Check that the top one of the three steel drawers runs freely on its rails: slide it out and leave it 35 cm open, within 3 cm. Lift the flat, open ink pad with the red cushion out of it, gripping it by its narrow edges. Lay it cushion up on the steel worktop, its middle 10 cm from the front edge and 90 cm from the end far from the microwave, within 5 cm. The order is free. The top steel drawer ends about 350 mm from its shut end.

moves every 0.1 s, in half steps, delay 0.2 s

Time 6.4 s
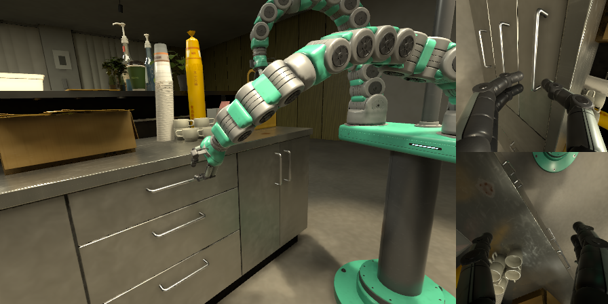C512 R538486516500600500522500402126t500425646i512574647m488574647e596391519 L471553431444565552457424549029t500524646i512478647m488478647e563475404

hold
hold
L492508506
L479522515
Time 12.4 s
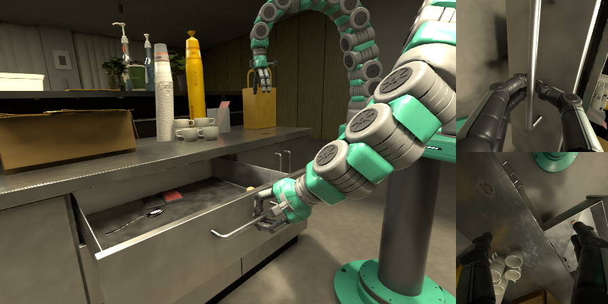C512 R538486516500600500522500402126t500425646i512574647m488574647e596391519 L518568372443564551457423548000t500506642i512499646m488500645e596475352

L533492463
L519492476
Lt500487494i500518490m500516491
hold
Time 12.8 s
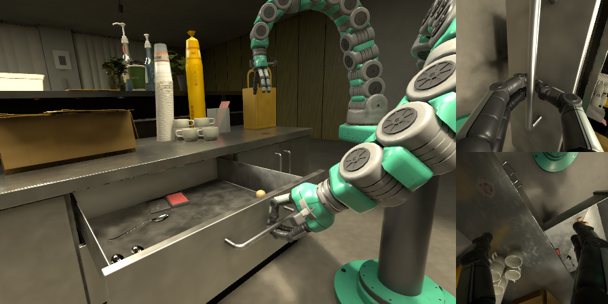C512 R538486516500600500522500402126t500425646i512574647m488574647e596391519 L524567365443564551457423548000t500505642i512499646m488500645e601475346

L501494496
R499502498 Li500519489m500517491
R491510479499500504500
R483520458498500506500
R473530434495498509500
R464538420494498513500
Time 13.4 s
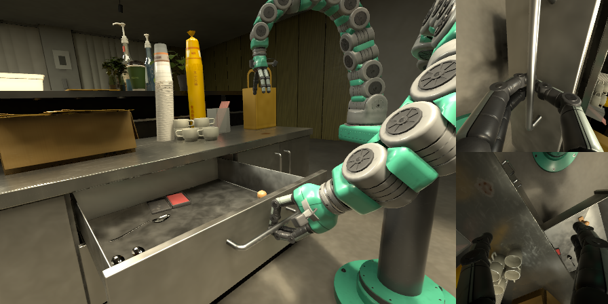C512 R537488513499600500522500402126t500425646i512574647m488574647e595392517 L524567365443564552457423548000t500505643i512499646m488500645e601475346

R461542408494498515500
R458542403494498515500
R461542402492498514500
R458544403491498516500
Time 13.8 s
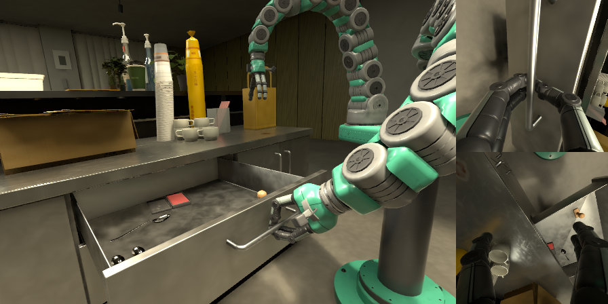C512 R529496496491600496523499403126t500425646i512574647m488574647e590397507 L524568365443564552457423548000t500505643i512499646m488500645e601475346

R458546403491498516500
R458546403493500517500
R461544402493500517500
R459542401493498517500
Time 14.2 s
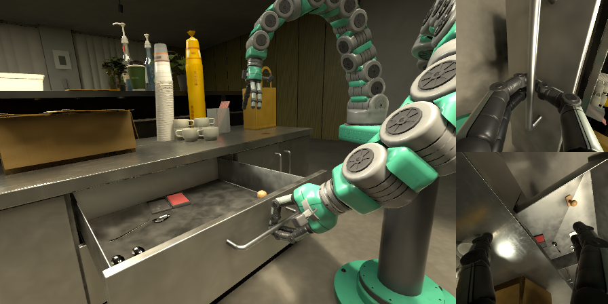C512 R521503479483598492524497403126t500425646i512574647m488574647e586403498 L524568365443564552457423548000t500505643i512499646m488500645e601475346

R458546403491498516500
R458544403491498518500
R458546403491498516500
R456548405493498517500
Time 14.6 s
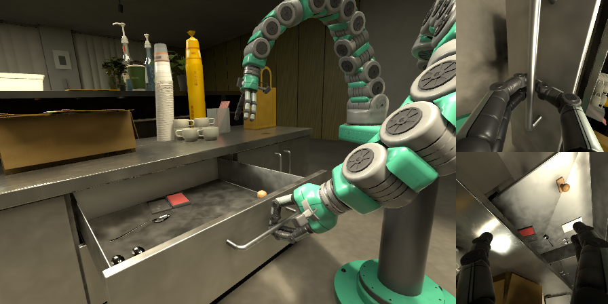C512 R511514457472595488525495403126t500425646i512574647m488574647e580414482 L524568365443564552457423548000t500505643i512499646m488500645e601475346

R454552411493498517500
R449554415491498518500
R442562424491498518500
R438566433491498518500
